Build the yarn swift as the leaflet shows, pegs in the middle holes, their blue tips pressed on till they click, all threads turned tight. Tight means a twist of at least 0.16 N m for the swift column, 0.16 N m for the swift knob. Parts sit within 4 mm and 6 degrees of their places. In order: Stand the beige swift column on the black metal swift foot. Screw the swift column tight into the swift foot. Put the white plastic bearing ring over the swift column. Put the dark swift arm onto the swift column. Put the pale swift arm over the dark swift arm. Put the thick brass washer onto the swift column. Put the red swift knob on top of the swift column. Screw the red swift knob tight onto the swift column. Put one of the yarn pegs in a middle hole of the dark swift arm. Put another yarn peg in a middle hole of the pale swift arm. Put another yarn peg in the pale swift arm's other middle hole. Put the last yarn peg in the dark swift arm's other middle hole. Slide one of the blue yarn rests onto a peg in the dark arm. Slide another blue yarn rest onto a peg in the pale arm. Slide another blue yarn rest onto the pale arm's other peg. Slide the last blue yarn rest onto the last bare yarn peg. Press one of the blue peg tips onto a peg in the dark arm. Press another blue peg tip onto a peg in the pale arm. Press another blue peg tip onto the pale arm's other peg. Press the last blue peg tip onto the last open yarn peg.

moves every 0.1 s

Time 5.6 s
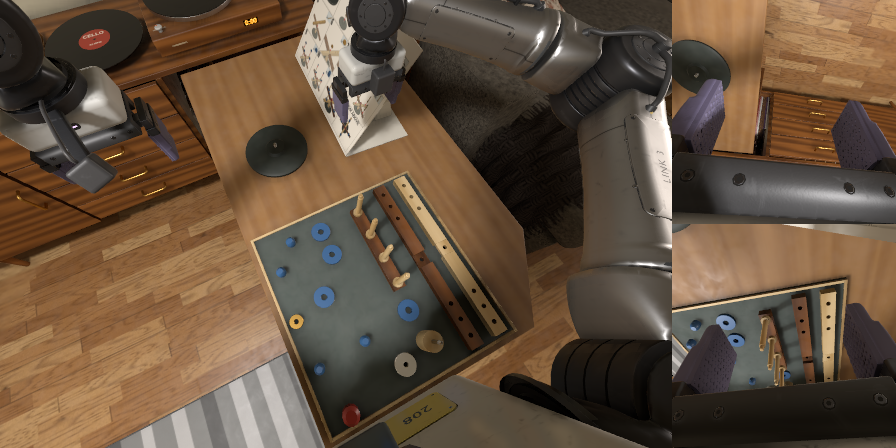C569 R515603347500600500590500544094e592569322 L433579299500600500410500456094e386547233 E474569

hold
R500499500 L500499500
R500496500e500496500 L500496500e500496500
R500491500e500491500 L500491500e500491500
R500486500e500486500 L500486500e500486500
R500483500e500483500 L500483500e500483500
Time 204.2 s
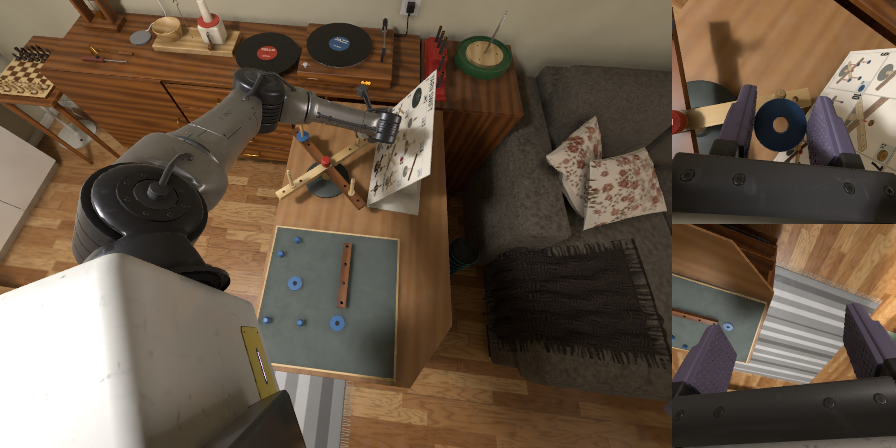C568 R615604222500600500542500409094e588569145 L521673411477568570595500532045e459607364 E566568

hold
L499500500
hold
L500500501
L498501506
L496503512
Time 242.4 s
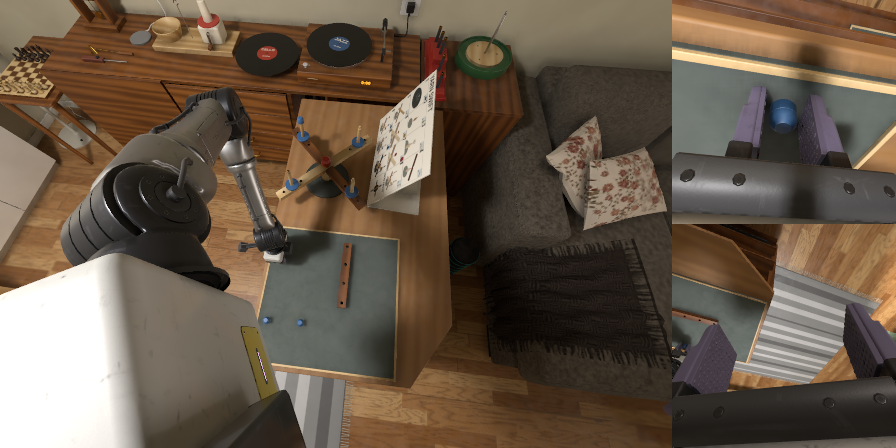C568 R615604222500600500542500409094e588569145 L453727316500600500511500599026e437614361 E566568

hold
hold
hold
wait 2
L501496500
L502490502
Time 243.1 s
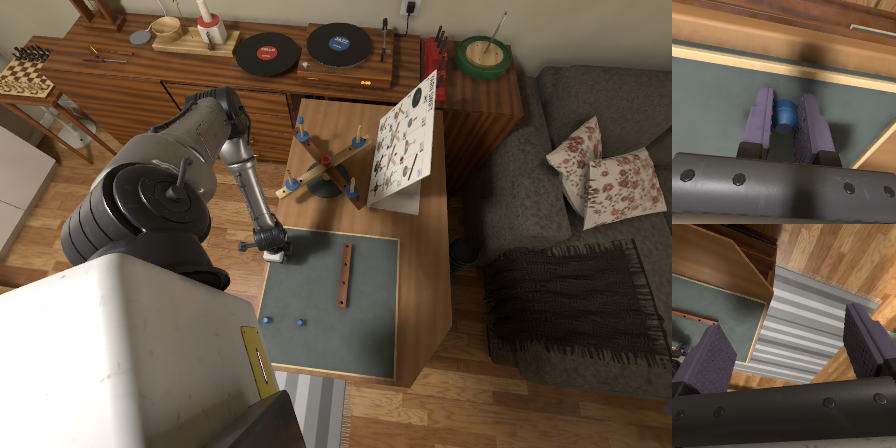C568 R615604222500600500542500409094e588569145 L454726316500600500511500599021e437614361 E566568

L506481509500502500500
L511474517500504500500
L518468527500506500500
L524466535500508500500
L528465541500510500500
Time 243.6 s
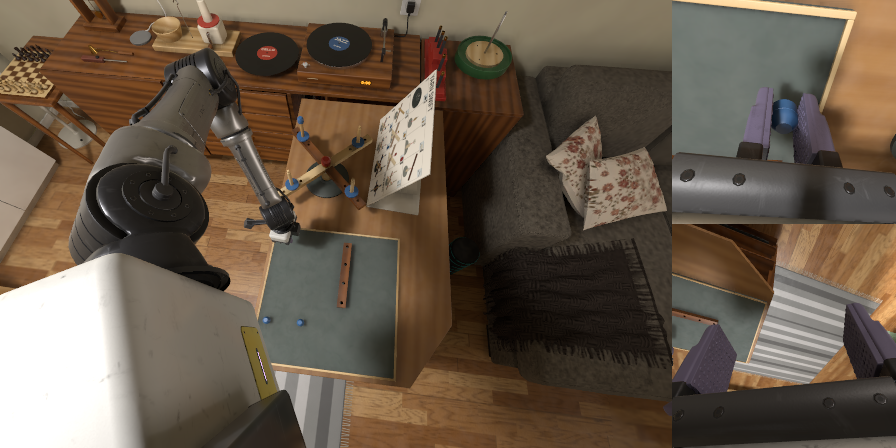C568 R615604222500600500542500409094e588569145 L462710330500600500522500598021e434599367 E566568

L530466543500510500500
L530467544500510500500
L531468545500511500500
L532471547500511500500
L533475548500511500500
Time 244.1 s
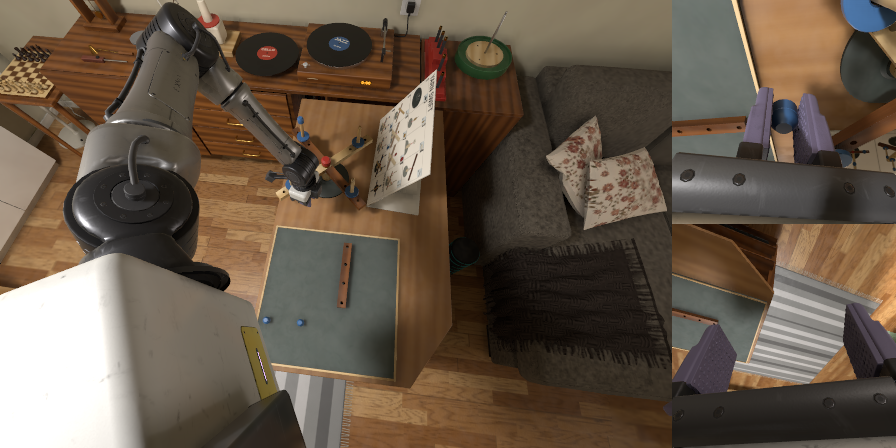C568 R615604222500600500542500409094e588569145 L479693355500600500540500591021e430584370 E566568

L533478549500512500500
L534480550500512500500
L535482550500512500500
L535483550501512500500
L535483551501513500500
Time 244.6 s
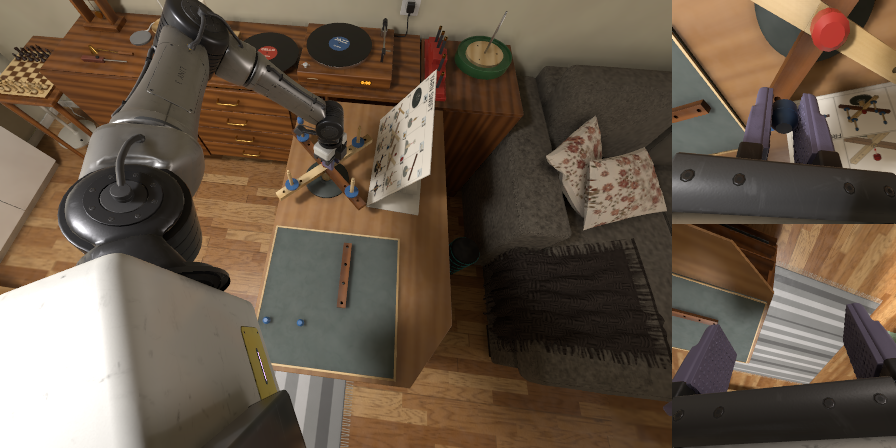C568 R615604222500600500542500409094e588569145 L497682382500600500560500580021e437581372 E566568

L534483551500512500500
L534485551500512500500
L534487550501512499500
L532491546501511499500e542508498
L527495539501509500500
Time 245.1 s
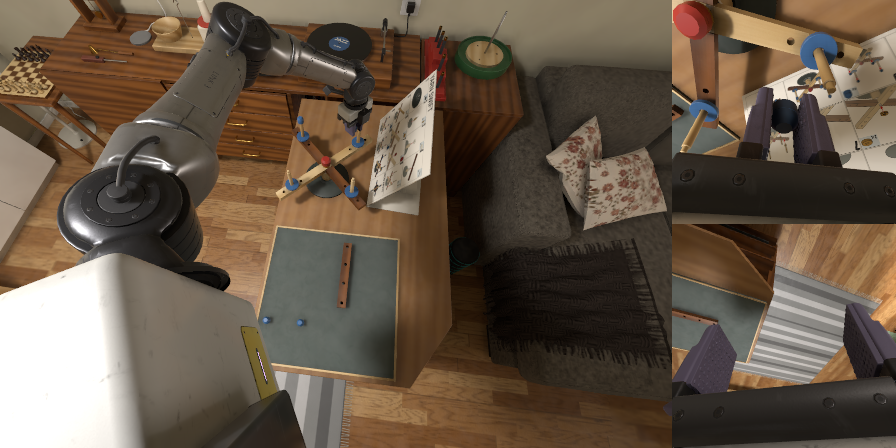C568 R615604222500600500542500409094e588569145 L515675409501600499575500566021e455584372 E566568

L519497528501507500500
L511500517501505500500
L504501508
L501501503
hold
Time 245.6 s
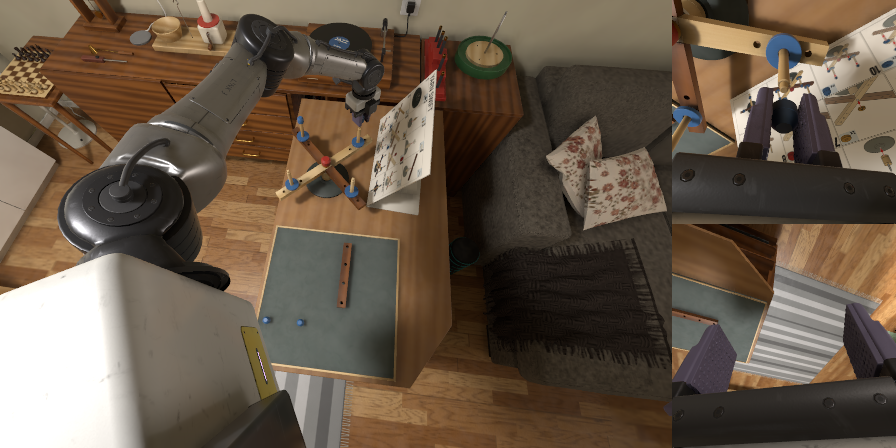C568 R615604222500600500542500409094e588569145 L520675416501600500579499561021e465588370 E566568

hold
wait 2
L499503501500500501500
L499517501
L500529500
L500522499
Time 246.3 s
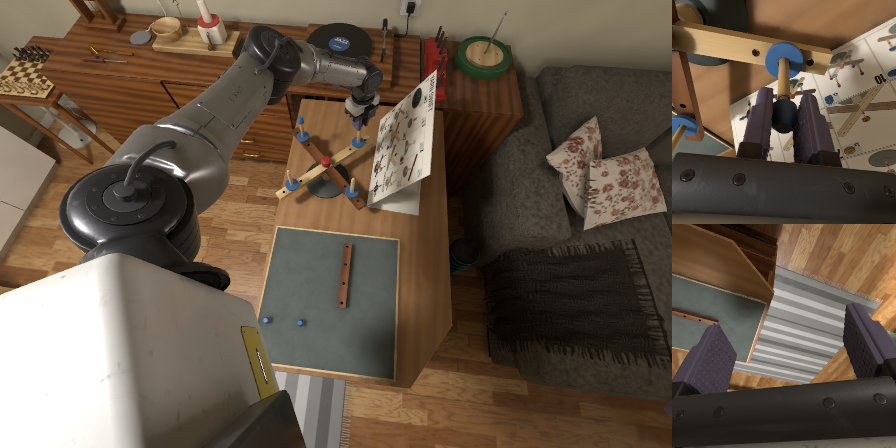C568 R615604222500600500542500409094e588569145 L519682416500600500579501561021e468593368 E566568

hold
hold
L499502499
hold
hold
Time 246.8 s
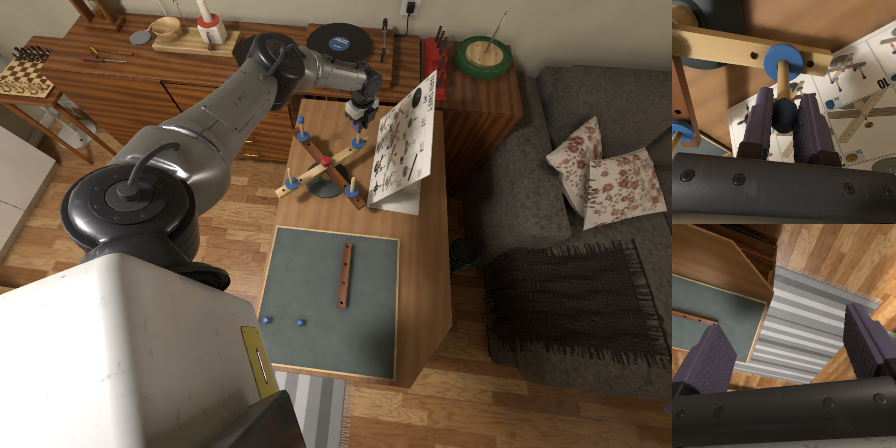C568 R615604222500600500542500409094e588569145 L519683416500600500579500561021e469594368 E566568

L499504499
L499507499
L499509499
L498510498
L498509497
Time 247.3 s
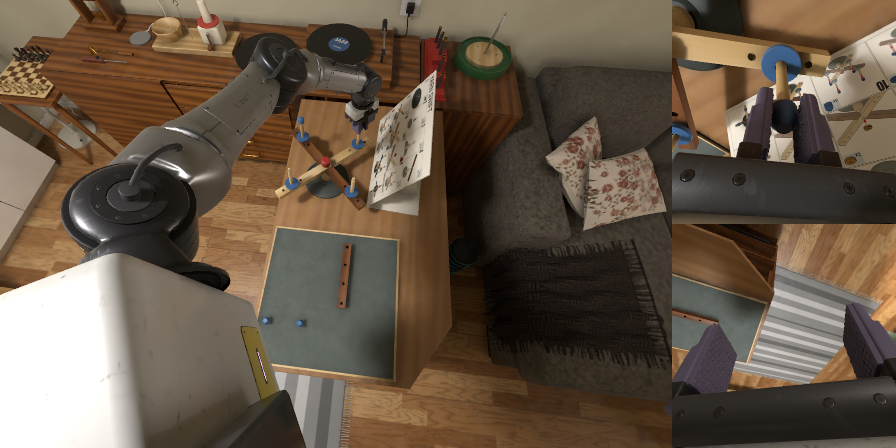C568 R615604222500600500542500409094e588569145 L520685416500600500579500561021e470596367 E566568

hold
L499501499
L498498498
L498495498
L499494500
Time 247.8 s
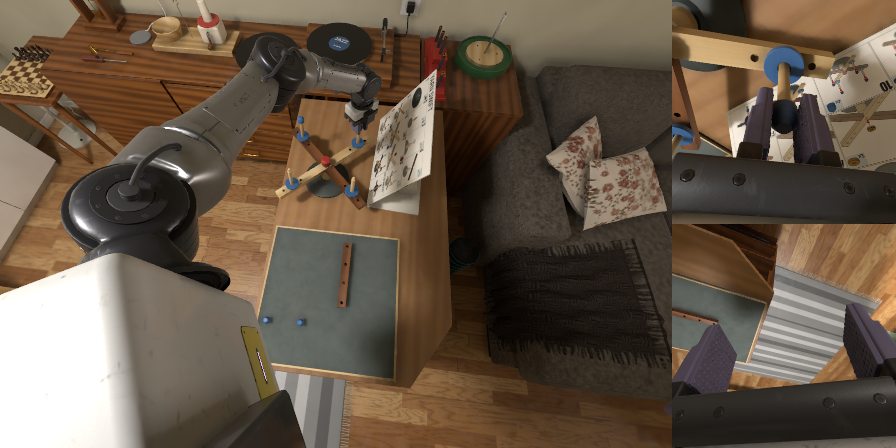C568 R615604222500600500542500409094e588569145 L519684416500600500579500561021e469595367 E566568

L501496500
L501498500
hold
hold
L499500500500500500513
hold
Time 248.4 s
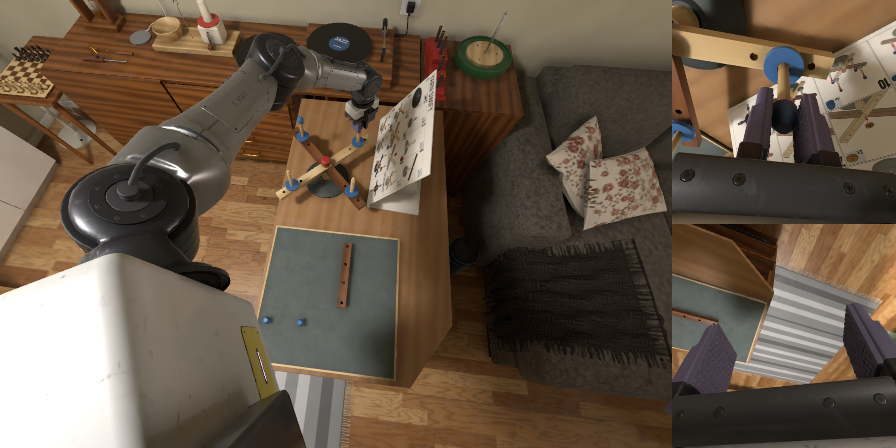C568 R615604222500600500542500409094e588569145 L519683416500600500579500561021e469594368 E566568

L500500500
hold
hold
hold
hold
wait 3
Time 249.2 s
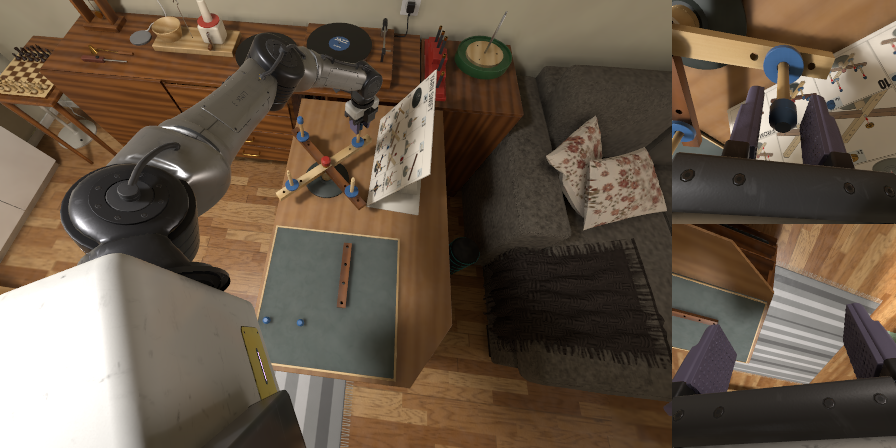C568 R615604222500600500542500409094e588569145 L519683416500600500579500561034e469594368 E566568

L500495500
L500489499
L498482495
L496479487e480477509
L491481474
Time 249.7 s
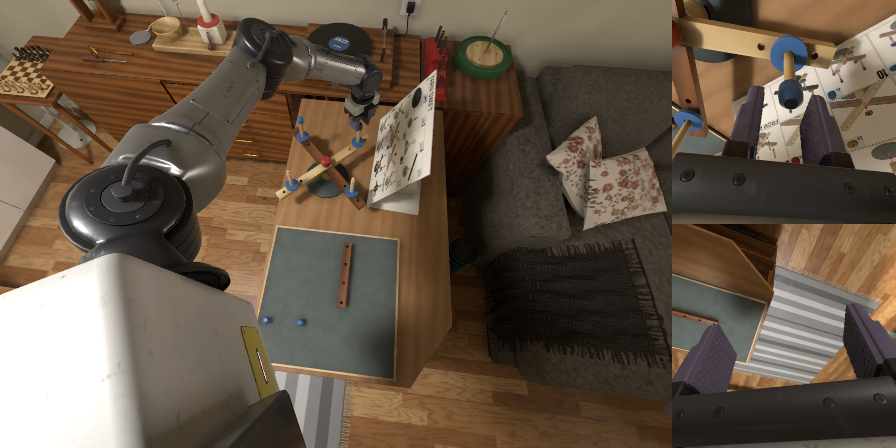C568 R615604222500600500542500409094e588569145 L518676413500600500579500561034e463588370 E566568

L488486460500501500503
L484494448
L481500441
L481503437499501500500
L481503437
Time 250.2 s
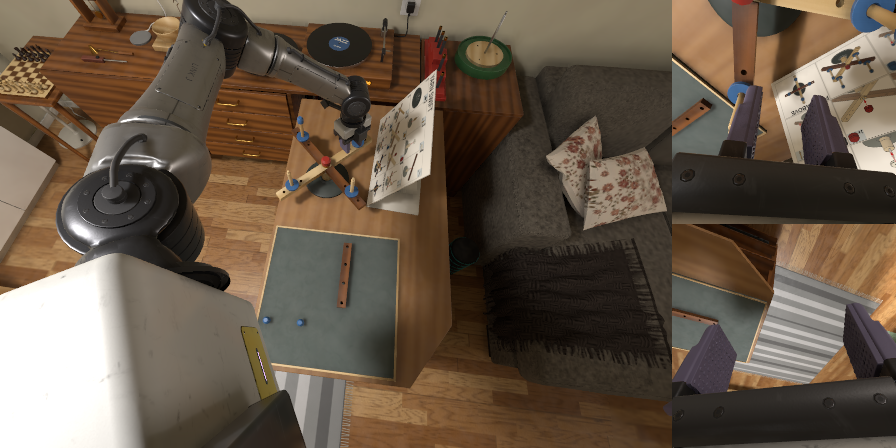C568 R615604222500600500542500409094e588569145 L510673385500600501580500560037e444580372 E566568

L481504437e481497499
L480506438499501500500e488499499
L481509438e495503499
L481512439e501507499
L482517440500501500500
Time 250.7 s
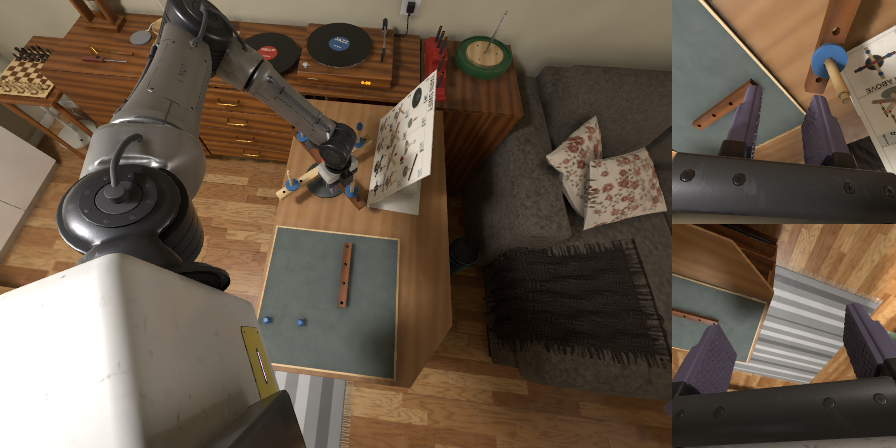C568 R615604222500600500542500409094e588569145 L500677352500600500581500559037e439580372 E566568

L482521441
L482524442499501501500
L482525443499501501500
L482525442
L482525442
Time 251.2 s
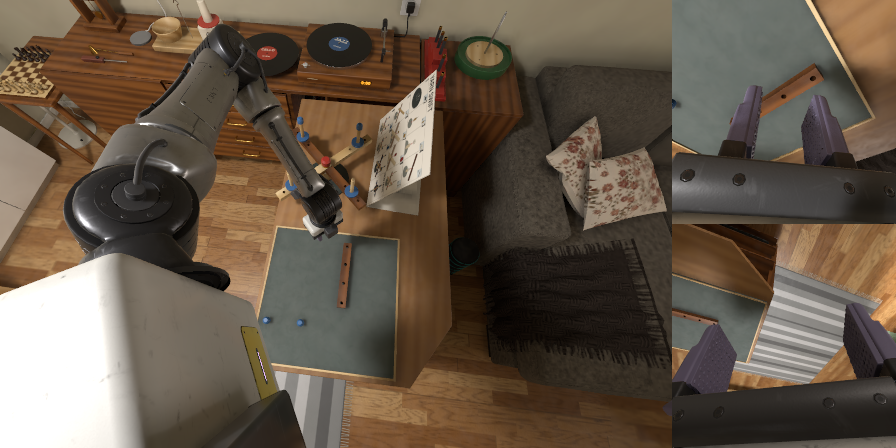C568 R615604222500600500542500409094e588569145 L491690320500600500582500558037e449594370 E566568

L482525443500501500500e526540486
L483525443e527543481
L483525442500501500500e525547475
L482525442e520549470
L482524443500501500500e517549466
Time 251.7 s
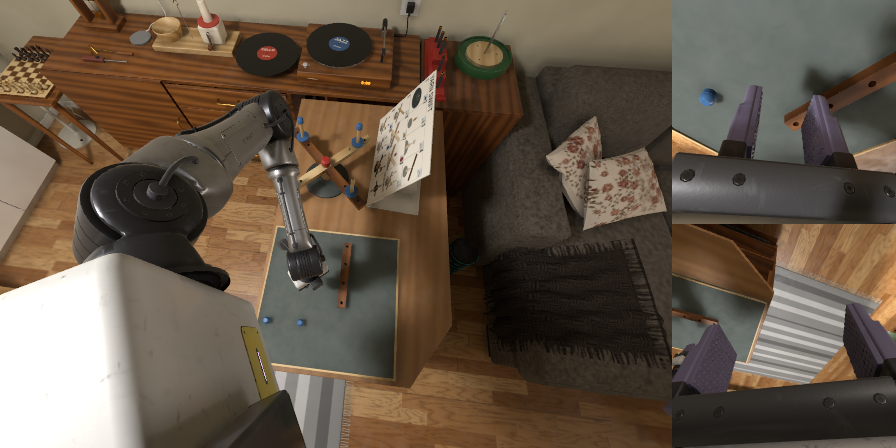C568 R615604222500600500542500409094e588569145 L481703288500600500582500557037e462619358 E566568

L483524444e514547462
L484522449e510541462
L486518457499501500500e506533466
L490513470e503522475
L494508481
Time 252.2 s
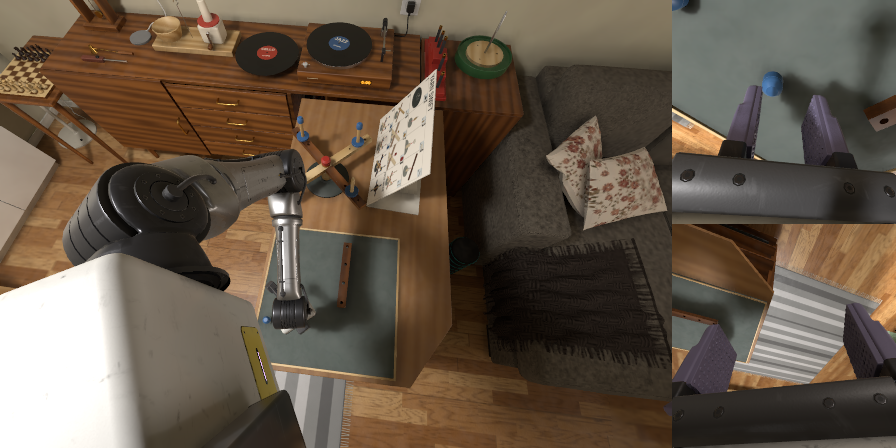C568 R615604222500600500542500409094e588569145 L474714263500600500583500555037e467638340 E566568

L498504491
hold
hold
L500499501
L500501500
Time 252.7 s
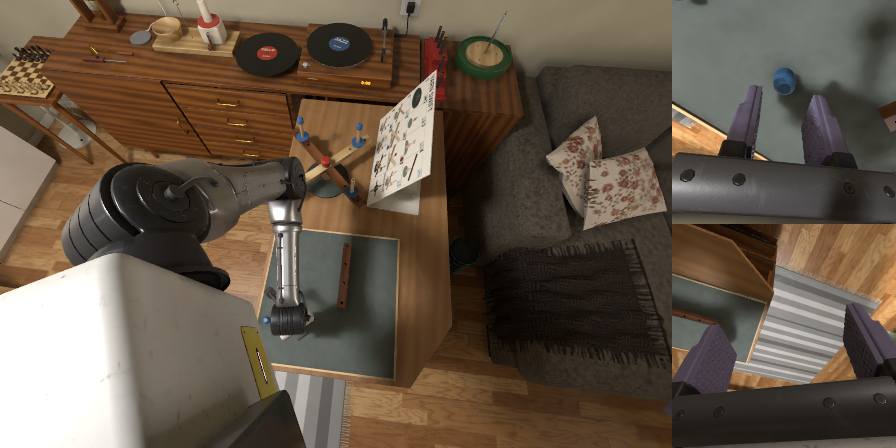C568 R615604222500600500542500409094e588569145 L473715261500600500583500555037e467640338 E566568

L500508501
L500516501
L500522500
L500525500
L500520500
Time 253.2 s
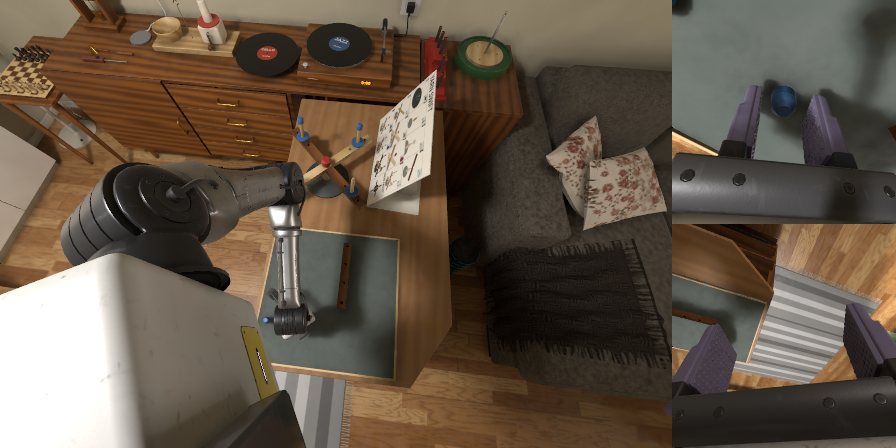C568 R615604222500600500542500409094e588569145 L473724261500600500583500555037e467642335 E566568

L500512500
L500505500
hold
hold
L500501500500500500463
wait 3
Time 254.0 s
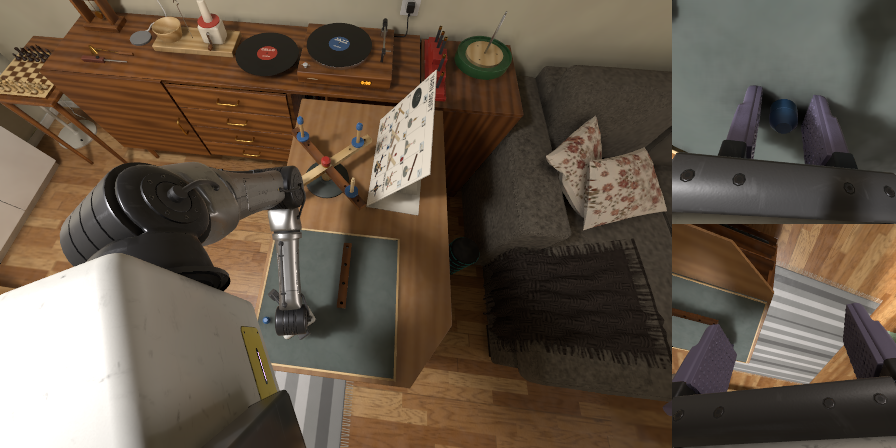C568 R615604222500600500542500409094e588569145 L473727261500600500583500555035e466643334 E566568

hold
hold
hold
hold
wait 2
L500497501
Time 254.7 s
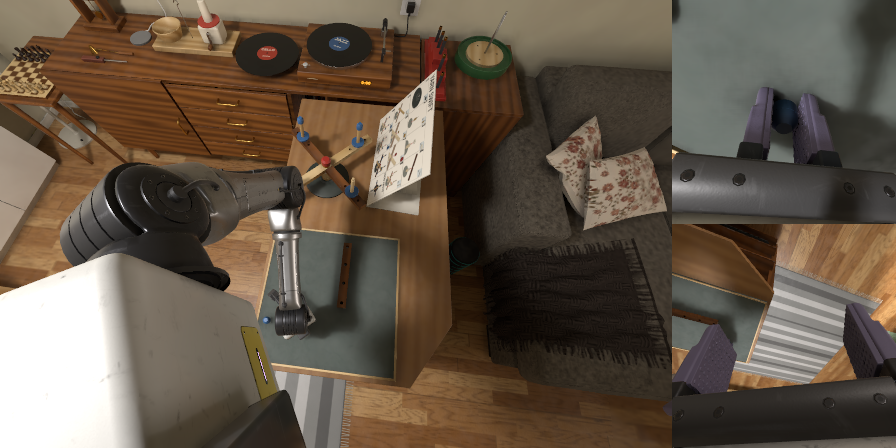C568 R615604222500600500542500409094e588569145 L473727261500600500583500555021e466643334 E566568

L500491503e503496505
L499483510e502490513
L499477519
L497473532500499500500
L496472542
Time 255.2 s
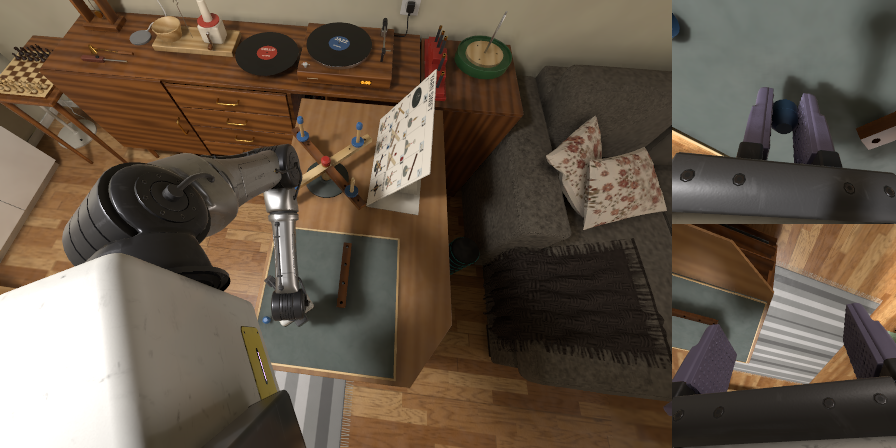C568 R615604222500600500542500409094e588569145 L472716272500600500583500556021e464636343 E566568

L495472549500499500500
L495473553e478455538
L495474554500499500500e475451536
L495473554e470448532
L495473553500499500500e462449525
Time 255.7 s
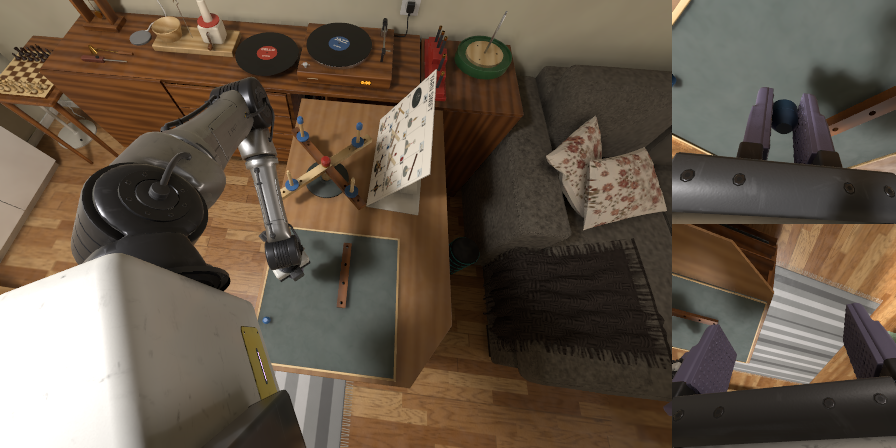C568 R615604222500600500542500409094e588569145 L469700300500600500582500557021e451611363 E566568

L495474553e453451518
L495474553501499500500
L495473554500498500500
L496473554
L495474554
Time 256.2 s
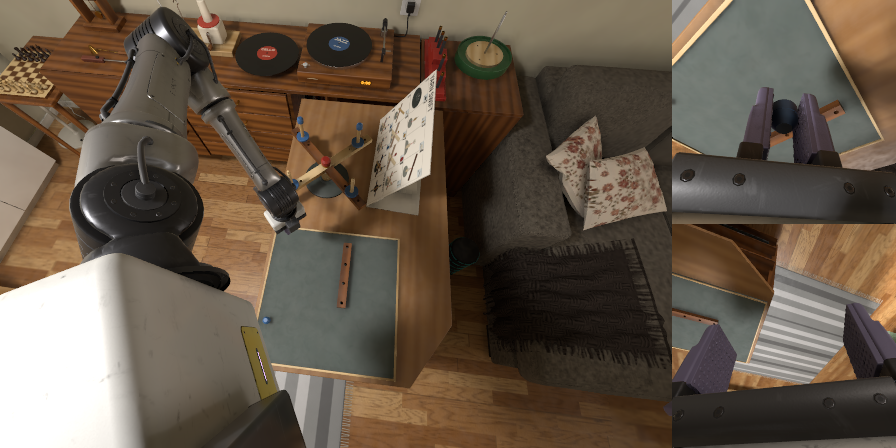C568 R615604222500600500542500409094e588569145 L466686329500600499581500559021e425584369 E566568

L495475553501499500500
L495476553
L495480555500499500500
L495485555500499500500
L496491551
